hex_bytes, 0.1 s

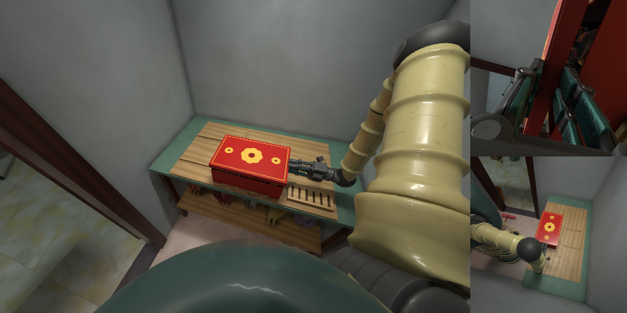R 271 579 485, -95 1 31, 1 100 0, 25. Base. Head -14 47. Camera 733, 0 73 69, 100 0 0

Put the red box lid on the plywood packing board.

7FB7F8802800800800FEC800800800800800
